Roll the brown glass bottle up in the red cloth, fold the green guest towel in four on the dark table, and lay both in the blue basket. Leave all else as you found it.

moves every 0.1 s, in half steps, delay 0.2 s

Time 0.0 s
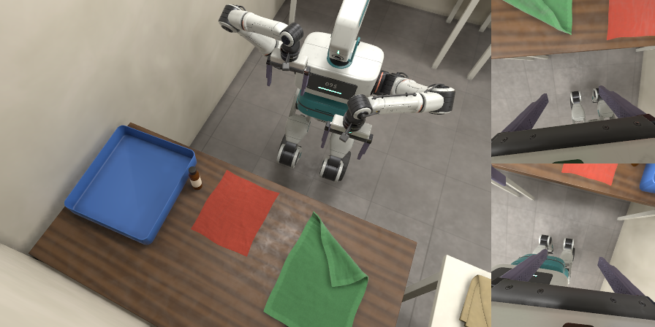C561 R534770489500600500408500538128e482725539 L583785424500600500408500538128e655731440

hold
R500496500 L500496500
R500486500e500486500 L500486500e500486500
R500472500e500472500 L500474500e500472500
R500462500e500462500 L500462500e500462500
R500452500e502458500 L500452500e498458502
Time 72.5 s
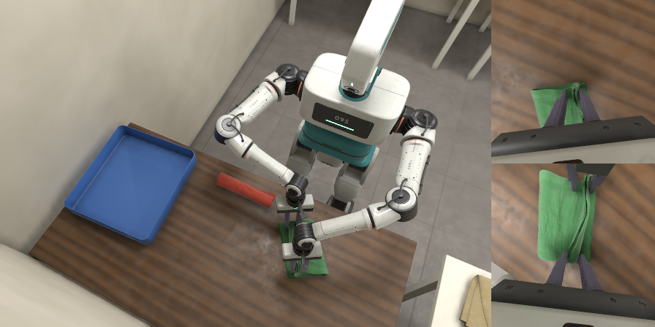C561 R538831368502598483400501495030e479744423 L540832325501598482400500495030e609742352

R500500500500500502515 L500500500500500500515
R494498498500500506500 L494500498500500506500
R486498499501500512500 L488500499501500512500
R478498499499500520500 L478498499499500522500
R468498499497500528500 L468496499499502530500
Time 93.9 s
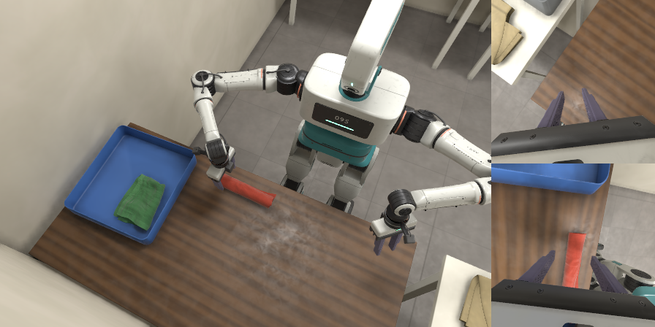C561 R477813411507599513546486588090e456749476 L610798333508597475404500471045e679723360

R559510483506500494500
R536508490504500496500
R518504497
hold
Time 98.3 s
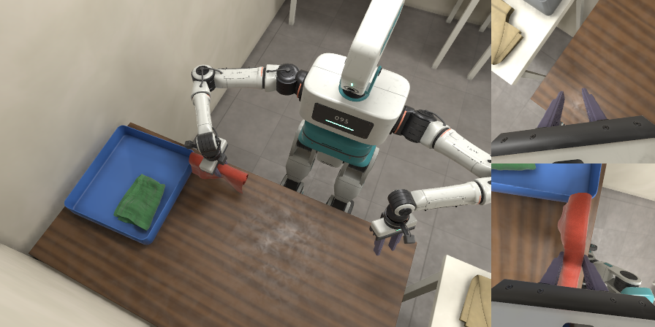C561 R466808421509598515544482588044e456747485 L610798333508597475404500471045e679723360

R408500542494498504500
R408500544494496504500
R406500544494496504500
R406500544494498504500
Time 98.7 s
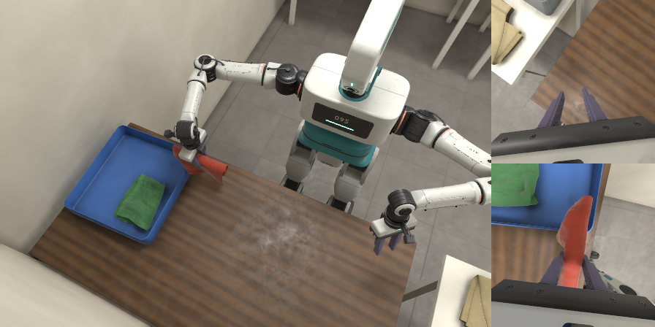C561 R446808430507599511543488590044e458746496 L610798333508597475404500471045e679723360

R408500544494498504500
R408502542494498504500
R408500542494498504500
R410500542496498506500
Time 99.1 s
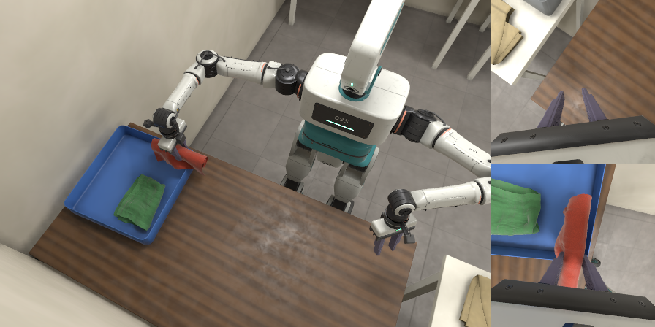C561 R425809440504600506541493591044e459746501 L610798333508597475404500471045e679723360

R418500540496498506500
R429500533496498504500
R451498522496498502500
R470498511498498502500
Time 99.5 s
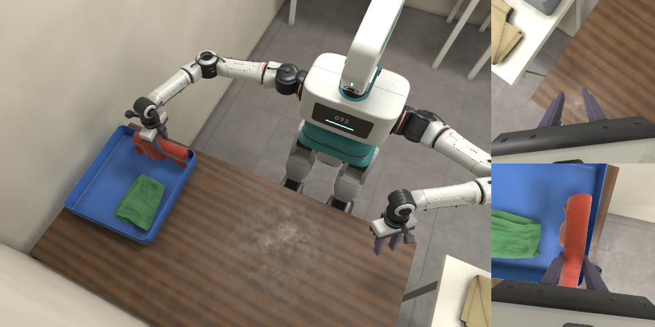C561 R405809449502600502540498592044e458746500 L610798333508597475404500471045e679723360

R486498503
R496498500
hold
hold
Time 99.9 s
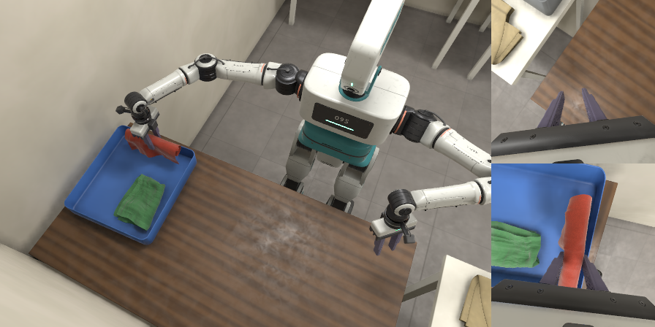C561 R398810453501600500538499592044e458746497 L610798333508597475404500471045e679723360

hold
hold
hold
hold
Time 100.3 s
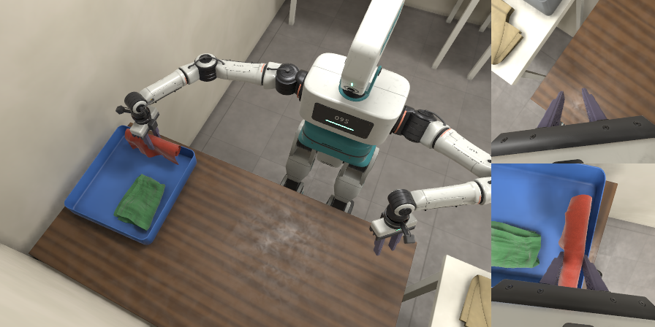C561 R398810453501600500538499592044e458746497 L610798333508597475404500471045e679723360

hold
hold
hold
hold
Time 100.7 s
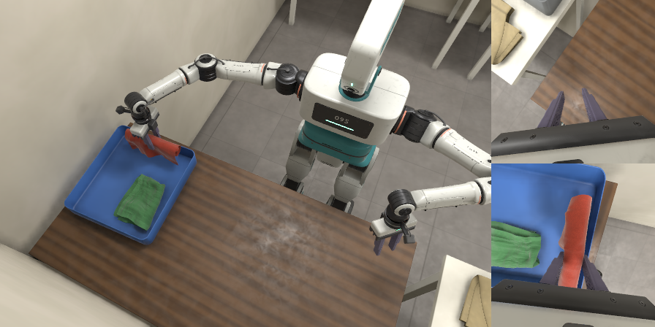C561 R398810453501600500538499592044e458746497 L610798333508597475404500471045e679723360

hold
hold
R502498500
R508504500
R512512499500502500500
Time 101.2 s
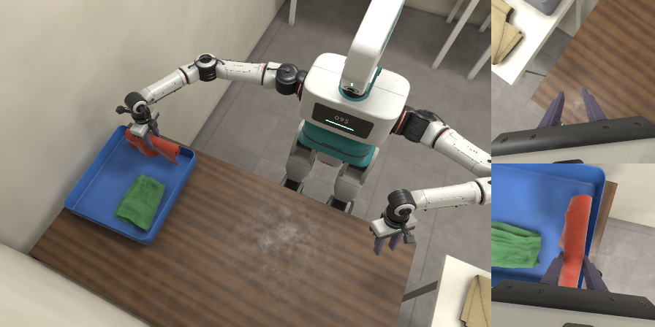C561 R398810453501600500538499592044e458746497 L610798333508597475404500471045e679723360

R514532499
R512552497500502500500
R504562492
R495560484
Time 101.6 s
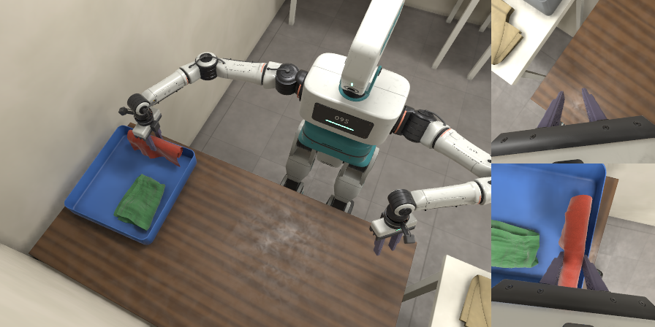C561 R400813452501600500539500592044e458747499 L610798333508597475404500471045e679723360

R489552476e493508468
R487542469
R484528461
R482522461
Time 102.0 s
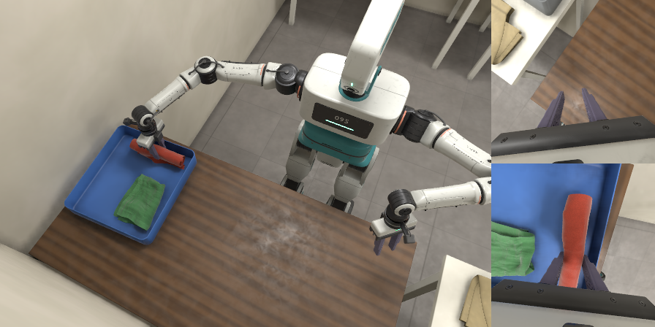C561 R399827449501600500540499592044e457749495 L610798333508597475404500471045e679723360

R482516461
R484512463
R485510469
R487510475
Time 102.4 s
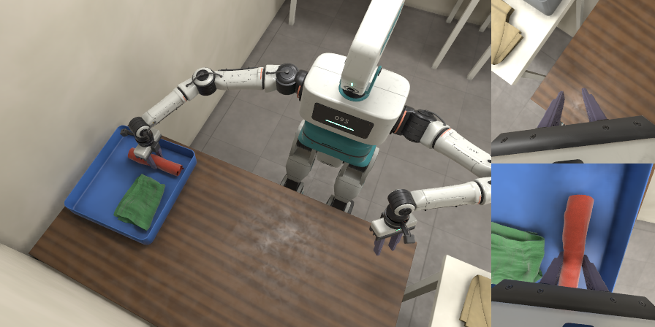C561 R396832441501600500540499592044e456752483 L610798333508597475404500471045e679723360

R493508484
R498506492500500502520
hold
hold
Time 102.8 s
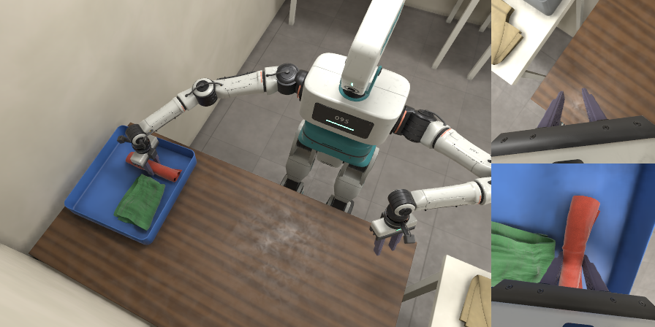C561 R393834435501600500540499592044e456754473 L610798333508597475404500471045e679723360

hold
R500500500
hold
hold
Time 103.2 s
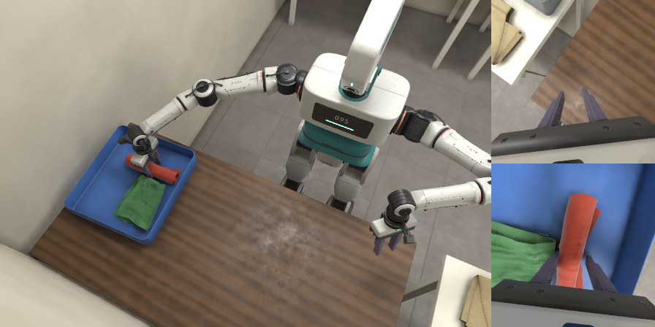C561 R393835435500600500540500592064e456755473 L610798333508597475404500471045e679723360

hold
hold
R500490500
R500478500
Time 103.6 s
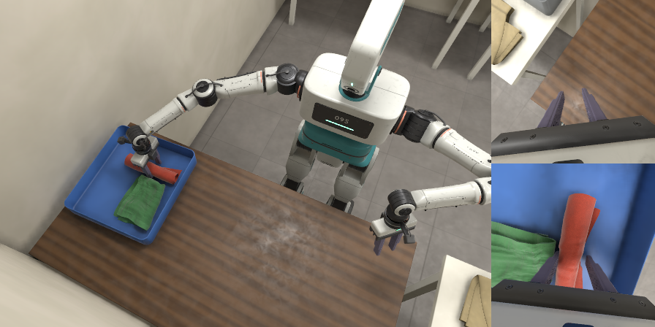C561 R393835435500600500540500592064e456755473 L610798333508597475404500471045e679723360

R500460500
R500444500
R500428500
R500418500
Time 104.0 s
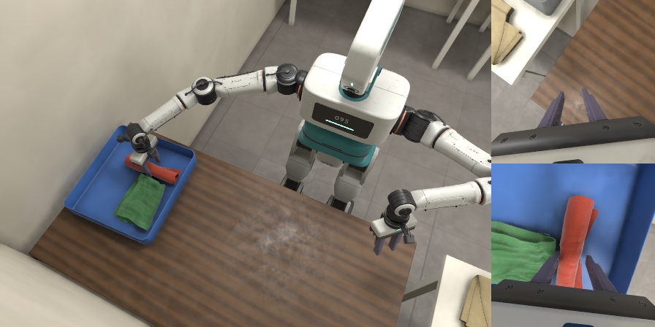C561 R393830435500600500540500592064e456753474 L610798333508597475404500471045e679723360

R500416500
R500418500500500498536
R500426500
R500436500
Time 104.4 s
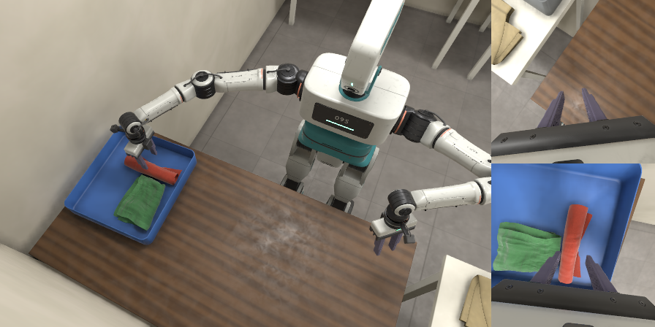C561 R393813435500600500540500592064e456746476 L610798333508597475404500471045e679723360

R500454500
R500472500
hold
R500498500
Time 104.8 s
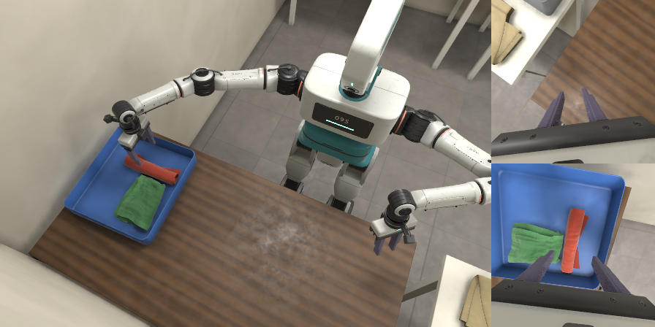C561 R393799435501600500540500592100e456741474 L610798333508597475404500471045e679723360

hold
hold
hold
hold
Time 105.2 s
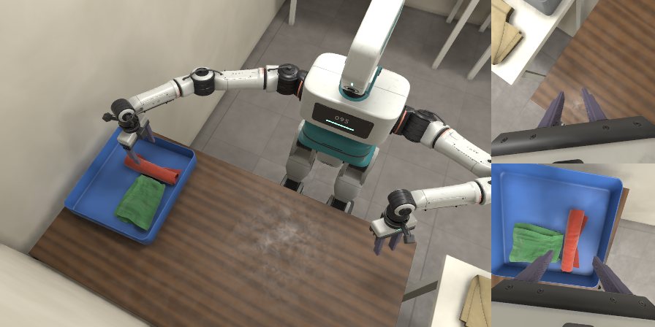C561 R393798435501600500540500592100e456740474 L610798333508597475404500471045e679723360

hold
hold
hold
hold
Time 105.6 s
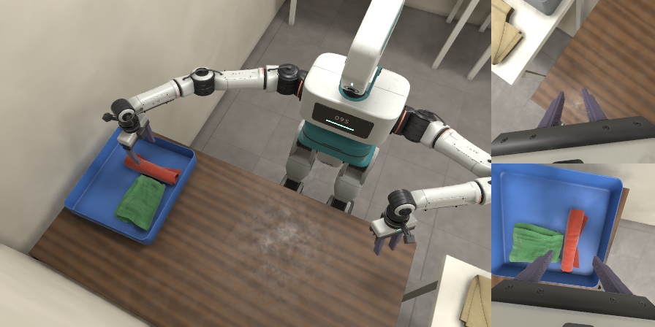C561 R393798435501600500540500592100e456740474 L610798333508597475404500471045e679723360

hold
hold
hold
hold
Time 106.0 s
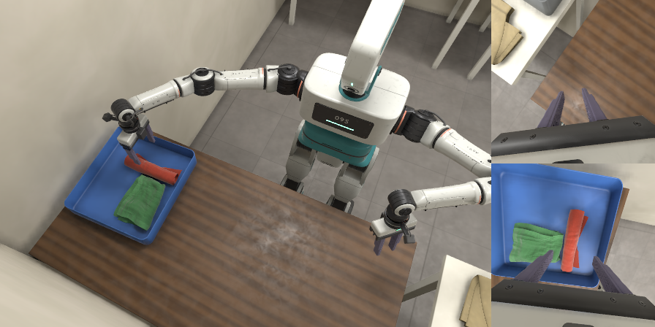C561 R393798435501600500540500592100e456740474 L610798333508597475404500471045e679723360

done
